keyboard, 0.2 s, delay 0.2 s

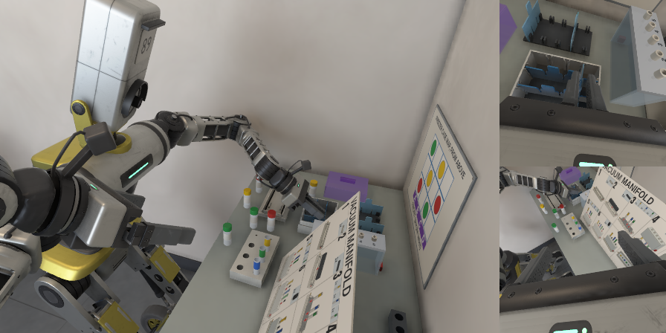R -120 292 347, 56 60 57, 74 -7 -66, 110. L 227 596 747, 78 58 -26, -32 0 -95, 13. Base. Camera 658, 2 51 86, 100 -3 0

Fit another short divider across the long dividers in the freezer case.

L> d37 r15 j1 z2
